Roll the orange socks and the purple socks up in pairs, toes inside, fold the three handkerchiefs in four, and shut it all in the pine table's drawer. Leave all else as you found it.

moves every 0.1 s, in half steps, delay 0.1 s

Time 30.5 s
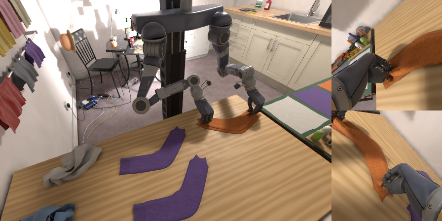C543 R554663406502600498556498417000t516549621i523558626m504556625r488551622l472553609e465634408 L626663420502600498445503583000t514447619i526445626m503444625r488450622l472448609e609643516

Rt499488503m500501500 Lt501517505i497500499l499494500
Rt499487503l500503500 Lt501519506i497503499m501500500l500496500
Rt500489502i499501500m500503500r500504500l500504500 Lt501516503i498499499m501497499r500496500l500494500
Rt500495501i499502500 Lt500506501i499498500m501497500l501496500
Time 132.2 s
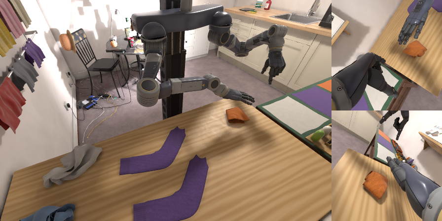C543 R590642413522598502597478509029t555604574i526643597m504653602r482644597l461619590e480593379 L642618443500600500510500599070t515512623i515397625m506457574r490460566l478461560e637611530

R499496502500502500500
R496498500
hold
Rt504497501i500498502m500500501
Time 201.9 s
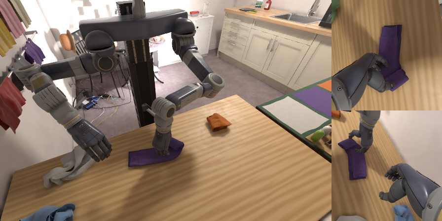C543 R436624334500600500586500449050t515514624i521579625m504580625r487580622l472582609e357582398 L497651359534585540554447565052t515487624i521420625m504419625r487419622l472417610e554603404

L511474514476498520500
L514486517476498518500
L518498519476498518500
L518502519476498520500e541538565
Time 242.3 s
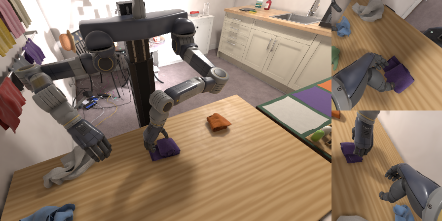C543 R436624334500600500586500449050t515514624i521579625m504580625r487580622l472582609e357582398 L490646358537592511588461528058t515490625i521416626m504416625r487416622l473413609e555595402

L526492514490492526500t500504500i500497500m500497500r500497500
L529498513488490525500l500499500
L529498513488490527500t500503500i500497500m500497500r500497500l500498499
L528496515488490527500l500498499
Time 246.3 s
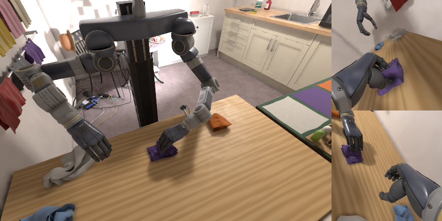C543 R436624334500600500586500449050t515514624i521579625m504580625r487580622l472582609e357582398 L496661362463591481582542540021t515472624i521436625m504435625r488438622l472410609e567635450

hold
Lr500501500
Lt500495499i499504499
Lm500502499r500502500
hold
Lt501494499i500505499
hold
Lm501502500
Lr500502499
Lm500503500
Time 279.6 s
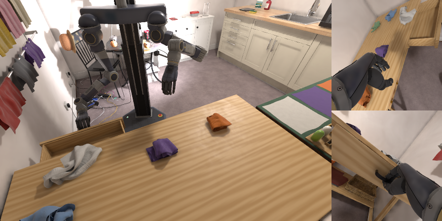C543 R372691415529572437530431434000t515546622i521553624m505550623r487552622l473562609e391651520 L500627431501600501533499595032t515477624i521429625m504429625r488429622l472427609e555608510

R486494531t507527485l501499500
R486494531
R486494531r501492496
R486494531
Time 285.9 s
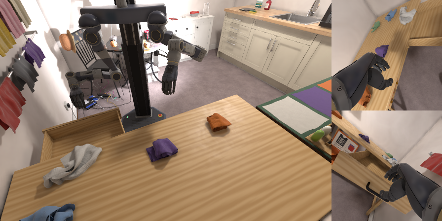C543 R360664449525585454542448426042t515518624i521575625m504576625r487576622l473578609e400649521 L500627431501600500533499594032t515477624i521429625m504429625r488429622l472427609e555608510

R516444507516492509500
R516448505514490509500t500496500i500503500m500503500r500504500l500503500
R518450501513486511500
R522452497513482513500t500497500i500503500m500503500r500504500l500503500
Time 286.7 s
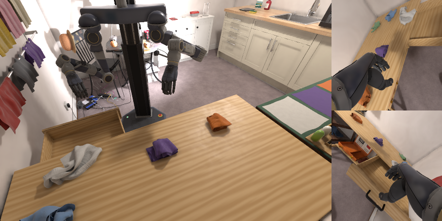C543 R370642449516596478563473427056t515511624i521582625m504583625r487584622l472586609e379651517 L500627431501600500533499594032t515477624i521429625m504429625r488429622l472427609e555608510

R547458477511482513500i500502500l500502500
R551460475511482511500t500496500i500503500m500504500r500503500e417474439
R556458471511484511500l500502499e412462431
R558460469511484513500t501497500i500503500m500503500r500503500l500503499e410446421
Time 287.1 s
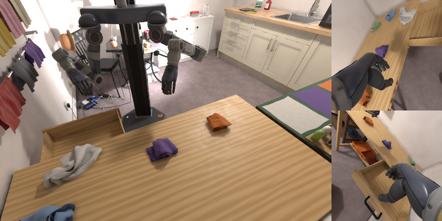C543 R380633444508599490575487435063t514507624i521586625m504586625r487587622l472589609e361648506 L500627431501600500533499594032t515477624i521429625m504429625r488429622l472427609e555608510

R560462467513482513500e419432411
R547470475510486509500e444442429
R523486491t500499500e478472469
R504496500
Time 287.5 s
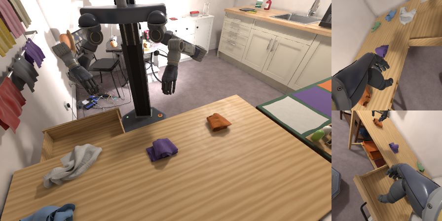C543 R392625437499600500583501444069t515505624i521589625m504589625r487589622l472592608e344634489 L500627431501600500533499595032t515477624i521429625m504429625r488429622l472427609e555608510

hold
hold
hold
hold
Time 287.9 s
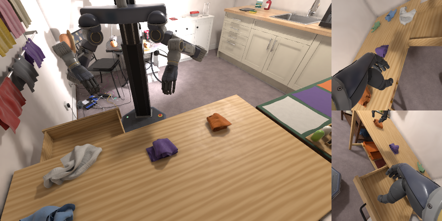C543 R392625437500600500583500444069t515504624i521589625m504589625r487589622l472592608e344634488 L500626431501600500533499594032t515477624i521429625m504429625r488429622l472427609e555608510

R498500502
hold
hold
R500500502
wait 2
B505502505
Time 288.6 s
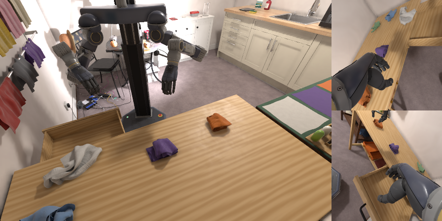C543 R392625437500600500583500444069t515504624i521589625m504589625r487589622l472592608e344634489 L500627431501600500533499594032t515477624i521429625m504429625r488429622l472427609e555608510

B515504513
B526507521
B535511529
B543514536
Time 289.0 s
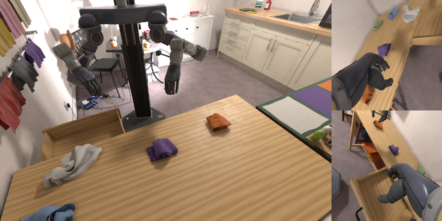C543 R397625431500600499585499447069t515504624i521589625m504589625r487589622l472592608e348634480 L506626429501600500529500596032t515477624i521429625m504429625r488429622l472427609e557608508

B549515542
B552517545
B554518547
B555518548
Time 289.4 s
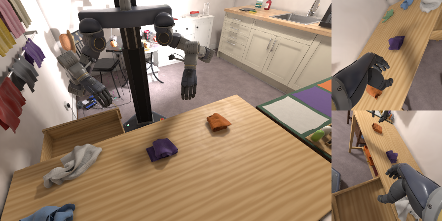C543 R419625406500600500591500458069t515504624i521589625m504589625r487589622l472592608e364634449 L527627417501600501517499598032t515477624i521429625m504429625r488429622l472427609e568608503

B554517547
B550516543
B544514538
B537512532
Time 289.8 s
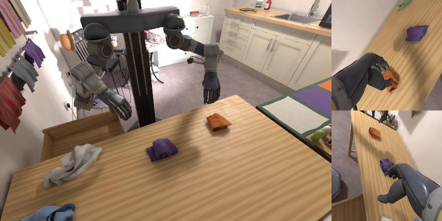C543 R448626382500600500596500471069t515504624i521589625m504589625r487589622l472592608e386634417 L553627408500600501503499600032t515477624i521429625m504429625r488429622l472427609e581608500

B528509525
B518506516
B508502507
hold
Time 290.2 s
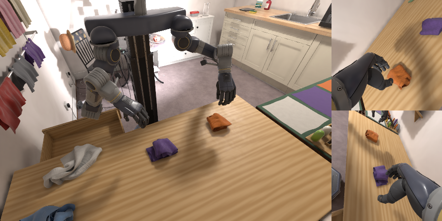C543 R465625371500600500598500479069t515504624i521589625m504589625r487589622l472592608e401634401 L568627405500600501495499600032t515477624i521429625m504429625r488429622l472427609e589608499

hold
hold
hold
hold
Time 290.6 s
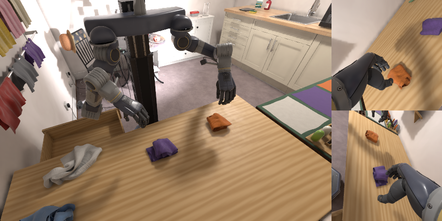C543 R465625371500600500598500479069t515504624i521589625m504589625r487589622l472592608e401634401 L567626406501600500495500600032t515477624i521429625m504429625r488429622l472427609e589608499

hold
hold
hold
R512508499498494504500t500499500i500501500m500502500r501502500l501501500e494490489 L498506499503514499500t500504500i500497500m500497500r500497500l500496500
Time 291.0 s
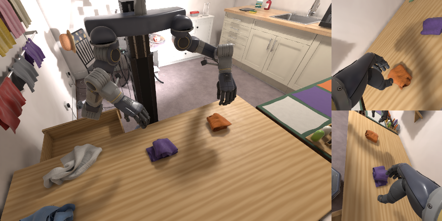C543 R465625371500600500598500479069t515504624i521589625m504589625r487589622l472592608e401634401 L568627405500600501495499600032t515477624i521429625m504429625r488429622l472427609e589608499

R526516497498486508500t500498500i500502500m500503500l500502499e489478477 L498516495504526497500t500505500i500496500m500496500r500495500l500495500
R532518497500484509500i500502500r500502500e487472472 L499520493504530497500t500506500i500494500m500494500r500494500l500494500
R531518499498484508500t500498500i500503500m500502500r500502500l500503499e491472472 L498518495505532498500i500496500m500496500
R529518498498484508500i500502500e501478474 L497518496506532496500t500506500i500494500m500494500r500494500l501495500
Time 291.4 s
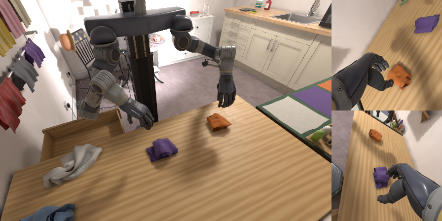C543 R470628370495600499599505487073t515503625i521590625m504591625r488591622l473591609e399630396 L568629404502600503511497599040t515481624i521425625m504425625r488425622l472422609e589608498

R529518498499484506500t500498500i500502500m500502500r500502500l500504499e514484475 L497518496504530495500t500503500i500497500m500497500r500497500l500497500
R529518498499484506500 L499518497504530497500t500507500i500494500m500494500r500493500l501496500
R529518498498484508500t500498500i500502500m500502500r500502500l500502499 L499518497505532498500t500503500i500497500m500497500r500497500l500497500
R529518498498482508500 L497518496506532496500t500507500i500493500m500493500r500493500l500493500
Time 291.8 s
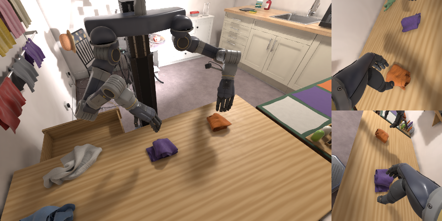C543 R476632369489599498599511500077t515501625i521593625m503593625r488593622l473594608e401626391 L568634403506600506534493594051t515486624i521420625m504420625r488419622l472418609e590607495

R529518498498484508500t500498500i500502500m501502500r500502500l499503499 L497518496504530495500t500503500i500497500m500497500r500498500l500496500
R529518498498484508500 L497516496504530497500t500508500i500492500m500492500r500493500l500493499
R529518498498484508500t500498500i500502500m500502500r500502500l499504499 L497518496505530498500t500503500i500497500m500497500r500497500l500498500
R529518498498484508500l500502499 L498518495506530496500t500508500i500492500m500492500r500492500l500493498
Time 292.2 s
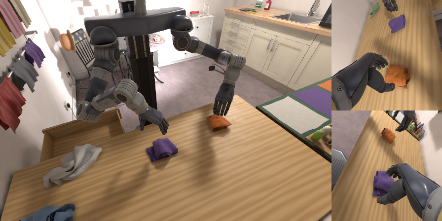C543 R483637368483598495598518512081t515499624i521595625m504595625r488595622l472595607e407623386 L568638402510599508555488583063t515492624i521414625m504414625r488413622l472411609e590607491

R529518498498484508500t500498500i500502500m500502500r500502500l500502499 L498518495506532496500t500504500i500497500m500497500r500497500l500498499e506488472
R529518498498484508500 L497518496504532497500t500508500i500492500m500492500r500492500l500494497e506488474
R529518498498484508500t500498500i500502500m500502500r500502500l500503499 L497516496504530497500t500504500i500497500m500497500r500496500l500496498
R529518498498484508500i500501500 L497516496505530498500t501508500i500493500m500492500r500492500l499491496
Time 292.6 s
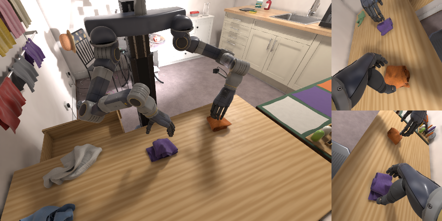C543 R490641367477597492594525524085t515497624i521597625m504597625r487597622l472596607e413620382 L568642401514599509573484567078t514500624i521406626m504407625r488406622l473408608e591605485

R529518498498484508500t500498500i500501500m500502500r500502500l500503499 L497518496506530496500t501504500i500496500m500496500r500496500l499494497
R529518498498484508500t500499500i500501500 L497518496506530496500t500507499i500496500m500492500r500493500l499493497
R527518499499484506500 L497516496504528497500t500504499i500496499m500495500l500494497
R515510500 L496510498501518498500
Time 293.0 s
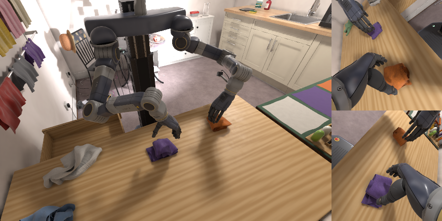C543 R496645366471595488588531535089t515494624i521599625m504599625r487599622l472599605e421617378 L568646400518598510586479547092t515507624i521399626m504399625r488399622l472402606e592604479

R504502502499498502500
R497498501500500500500
hold
hold
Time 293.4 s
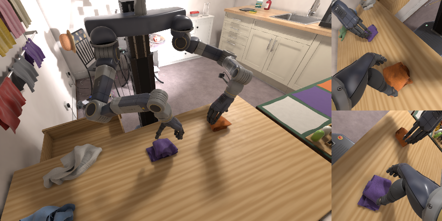C543 R499647366470594487586533539090t515494624i521599625m504599625r487599622l473598606e423616377 L567648399520598508589478540096t515510623i521396625m504396625r488396622l472397603e592604477

hold
hold
hold
L497498501
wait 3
R499512502 L497512501
R499526502 L497526501
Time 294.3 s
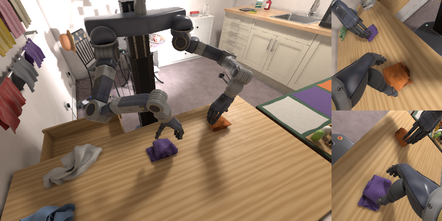C543 R499647366470595487586532539090t515494624i521599625m504599625r487599622l473598606e423616377 L567648399520598508589479540096t515510623i521396625m504396625r488396622l472397603e591604477

R497532501 L499530502
R497530501 L499530502e496506498
R499530502 L499530502
R499530502 L497530501
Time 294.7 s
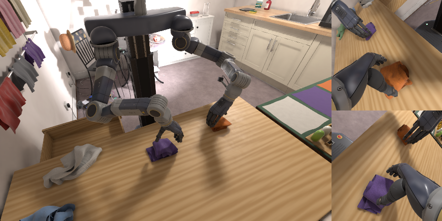C543 R499653366470595487586532539090t515494624i521599625m504599625r487599622l473598606e422619379 L567654399520598509589478540096t515510623i521396625m504396625r488396622l472397603e590607478

R497530501 L497530501
R497528501t500501500i500499500r500498500l499500500 L497528501t500498501i500502501m500503500r500502500l500502501
R496516500t500505501i500497501m500499500e496500500 L499516502
R496506500499500502500t500503500i500496500m500497500r500497500l500499501 L499504502501500498500t500495501i500505501m500503500r500503500l500502501
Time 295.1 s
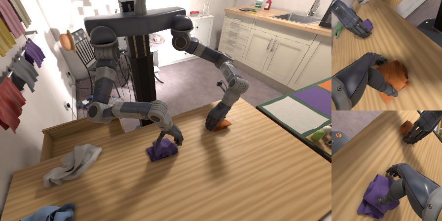C543 R499660366470595487586532539089t515495624i521599625m504599625r487599622l472598606e422622382 L567661399520598509589479540096t515510624i521396625m504396625r488396622l472397603e589610478

R496500500t500502500i500498500m500499500r500495500l500498501 L499500502t500495501i500503501m500499500r500506500l500504502
R496500500t500506501i500497500m500499500 Lt500492502i500503501m500501500
Rt500511501i500495501m500497500r500496500l500497501 Lt500497500i500503500m500505500l499500500
R496500500499500502500t500507501i500496501m500498500 L499498502501500498500t500498499i500503499m500505500r500504500l500500501
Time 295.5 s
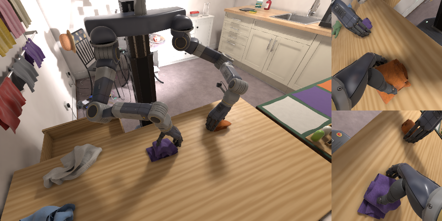C543 R498661366469594487586533539083t515499625i521595626m504597625r488594622l472595607e421621381 L567662399520597509589478540090t515504625i521400626m504398625r488402622l472402605e589610478

R496500500t500508500i500496500m500497500r500498500 Lm500505500
R496500500t500505500i500497500m500497500r500498500l500499501 L499500502t500498499i500501499m500505500r500504500l501507503
R496500500497500501500t500505500i500497500r500498500 L499500502501500498500t500495500i500505500m500505500r500504500l500504502
R496500500t500505500i500497500m500496500r500497500l500497501 L499500502t500494500m500505500r500504500l500505502
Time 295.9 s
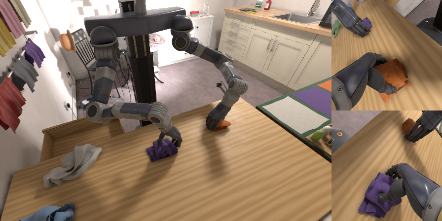C543 R497661365469594486586534539068t515509626i521590626m504594625r488591622l472593608e421621381 L568662400521597509589477540082t515502624i521404625m504405625r488406622l473404607e589610478

R496500500499500502500t500504499i500497500r500497500 L499500502t500494500i500505500m500505500r500504500l500503501
R496500500t500504499i500497500m500497500r500496500l500497501 L499500502501500498500t500495500i500505500m500505500r500504500l500504501
R496500500499500502500t500504499i500496500m500496500r500496500l500496500 L499500502t500495500i500505500m500505500r500504500l500504501
R496500500t500506499i500494499m500494500r500494500l500494500 L499500502501500498500t500495500i500505500m500505500r500504500l500505500
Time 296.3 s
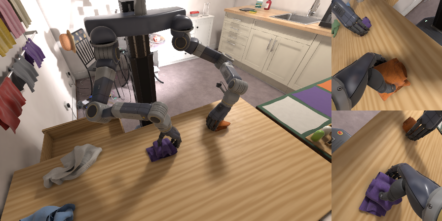C543 R497661365467593486585536538060t515513625i521586626m504590625r488588622l472590609e421621381 L568662400522597510588476540069t515495624i521410625m504411625r488411622l473410609e589609478

R496502500499500502500t501506499i500493499m500493500r500493500l500494500 L499500502501500498500t500495500i500505500m500505500r500505500
R496502500499500502500t501507499i500493499m500493499r500493500l500494500 L499500502501500498500t500498500i500501500m500501500r500506500l500504500
R496500500498500504500t500508499i500493499m500493499r500492500l500494500 L499500502501500498500t500493500i500503500m500502500r500506500l500504500
Rt500508499i500494500m500494500r500493500l500494500 L499498502502500496500t501489500i500506500m500503500
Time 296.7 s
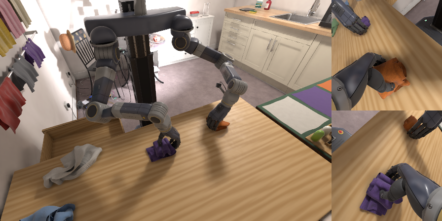C543 R496662365466593485585537538046t516519624i521579625m504583625r488580622l472582609e421621381 L568662400523597511588474540059t515490624i521416625m504416625r488417622l473416609e589609477

R497500501499500502500t500507499i500494500m500495500r500494500l500495500 L499498502t501488499r500503500
R496502500499500502500t500506499i500495500m500495500r500495500l500495500 L499500502499500497500t501489499i500507500m500505500r500504500l500503500
R496502500498500504500t500505499i500495499m500495499r500495500l500495500 L499500502499500497500t500491499i500506499m500506499r500506500l500505500
R496502500t500505500i500496500m500495500r500495500l500495500 L499500502502500496500t500493499i500507499m500506499r500506500l500506500
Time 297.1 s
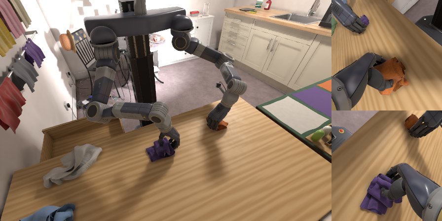C543 R496662365464592484584539538032t515527623i521572625m504576625r488573622l472575609e421621381 L568662400525596511588472540043t516479624i521422625m504419625r488422622l473420609e589609477

R496502498498500504500t500505499i500496499m500496500 Lt500493499i500506499m500506499r500506500l500506500
Rt500505499i500496500m500497500r500497500l500497500 L500500500502500496500i500505500m500505500r500505500l500505500
R496500500498500504500t500505499i500496500m500497500r500497500l500496500 L500500500502500496500t500495499i500504500m500504500r500504500l500504500
Ri500497500m500497500r500497500 L499500502502500496500t500495499i500504500m500503500r500504500l500503500
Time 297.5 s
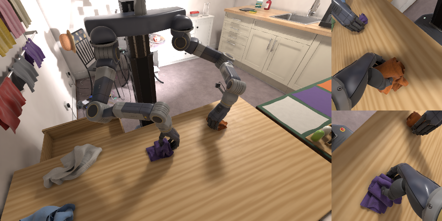C543 R495662364462591483583542537023t515530623i521567624m504571625r488568622l472570609e422620380 L569662400528595512587470539029t516472623i521429625m504427625r488429622l473427609e590608476

R497502501496500503500t501505499i500497499m500497500r500497500 L499500502503500495500t500495500i500504500m500503500l500503500
R497502501496500503500t501505499i500496499m500497500r500497500l501498500 L499502502503500495500t500495500i500504500m500503500r500503500l500503500
R497502501498500504500 L499502502503500495500t500495499i500504499m500503500r500503500l500503500
R497502501498500504500t500505499m500498500r500498500l500498500 L499500502503500495500t500494498i500505499m500504499r500504500l500503500
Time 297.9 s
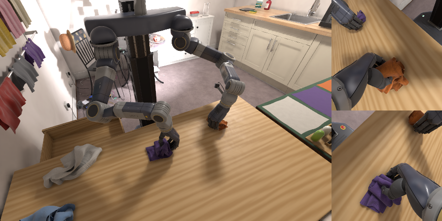C543 R494662364460590481582544537019t516532623i521565624m504567625r488565622l472567609e423620380 L569663400531594514586466539023t516469623i521432625m504430625r488432622l473431609e590608475

R497502501498500504500t500506499i500497500m500498500r500498500l500498500 Lm500504500l500503500
Rr500498500 Lt500495499
Rt500506499i500496500m500498500r500498500l500498500 Lr500502499
Rt500507498i500496499m500498499r500497500l500498500 Li500503500l500501500
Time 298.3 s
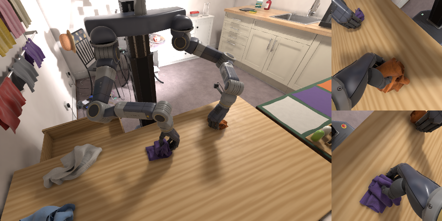C543 R494662364458588481581547536017t516533623i521564625m504566625r488563622l472564609e423619379 L569663400533593515585464538017t516467622i521435624m504434625r488436622l472434609e590607474

Ri500495499m500497499l500498500 Lt500495499i500504500m500502500r500502500l500502500
Rt501508498 Lr500502500
Lt500494499i500505499m500502500l500502500
Rl500499500 Lt500493499m500502500r500503500l500502500
Rr500498499 Lm500503499
Rm500498500 Li499505499
Lt500492498i499506499m500503499r500502500l500501500
Ri500495499
Lr500502499l500502500
Rr500498500l500499500 Lm500503500r500502499
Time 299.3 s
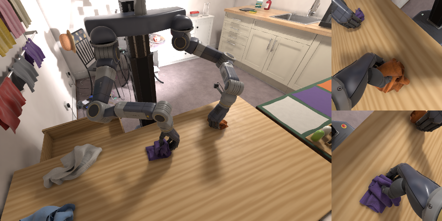C543 R494662364458588481581547536014t516533623i521562625m504563625r487560621l472561609e423619379 L569663400533593515585464538014t515466624i521437625m504437625r488440622l472439609e590607475

Rt500508498 Li500506499
Lm500503499r500502500
Rm500498500 Lt501491498l500501500
R497498501t501509498 Lt501490497i500506498m500503499
R497490501i500495499 L497490501r500502500
R497480501m500498499r500498500l500499500 L497478501i500506498
R497474501t500509497i500494498m500497499 L499472502
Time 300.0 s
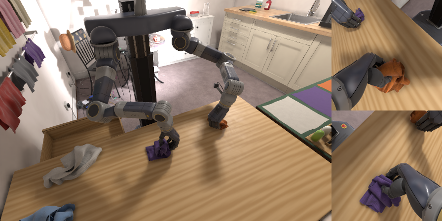C543 R494662364457588481581547536013t516534624i521562625m504563625r487559622l472560609e423619379 L569662400533593515585464538013t516466624i521438625m504438625r487441622l472441609e590607474

R499472502r500498500 L499472502e507482494
R499472502l500499500 L499472502
R499470502500502500500 L497472501
R496470500502510496500 L496470500499496502500
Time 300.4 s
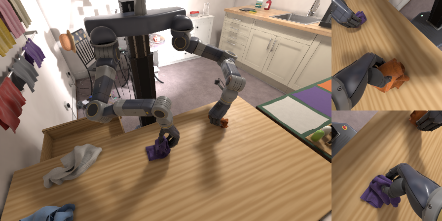C543 R494656364458589481581547536012t516534623i521561625m504562625r487558622l472559609e424617378 L569656400533593515585464538012t516465624i521438625m504438625r487442622l472441609e591604474

R494470499501516494500 L495470502497492505500
R488468501502520492500 L492470503495490506500
R484466501502522492500 L490470502496492505500
R477466502501522494500 L486468502497492505500
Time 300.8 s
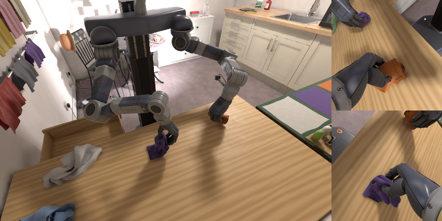C543 R493649364459590486586543528012t515534623i521561625m504562625r487558622l472559609e422616378 L568650400529595515584467543012t516465624i521438625m504438625r487442622l472441609e592603475

R473468501501522494500e473498501 L481468502497490505500
R471466502502522492500 L479468503495490506500
R468464503503520493500 L476468504495490506500e504490506
R463464505503520495500 L473468505497492505500e504490502
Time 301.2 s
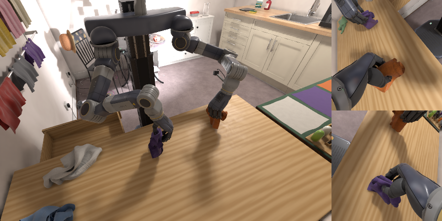C543 R488642364463593493592538513012t515534623i521561625m504562625r487558622l472559609e416617378 L564643400524596514582472550012t515465623i521438625m504438625r487442622l472441609e592602477

R461464504501522494500e463492505 L471468504497492505500e501496498
R459464503501522494500e452482500 L470466504497490507500e501498498
R459464503501520494500i499495499e452478500 L471468504497490507500
R474478503502512496500e469486501 L481480502
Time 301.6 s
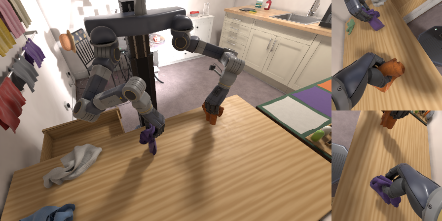C543 R480634365467595500595533498012t514534623i522561625m504562625r487558622l472559609e408615380 L558636401518597513580478556012t515465623i521438625m504438625r487442622l472441609e593601477

R492492503
hold
R500500500
hold
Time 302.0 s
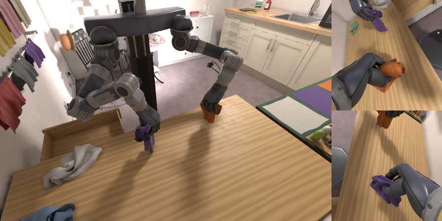C543 R477632366469595502595531494012t514534623i521561625m504562625r487558622l472559609e404613380 L556634401517598512579479558012t515465623i521438625m504438625r487442622l472441609e593600477

hold
hold
R498498504
hold
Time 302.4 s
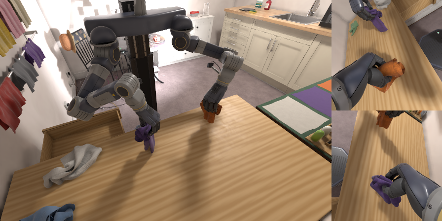C543 R477632366469595502595531494012t514534623i521561625m504562625r487558622l472559609e404613380 L556634401517598512579479558012t515465623i521438625m504438625r487442622l472441609e593600477

R497498501
hold
hold
hold
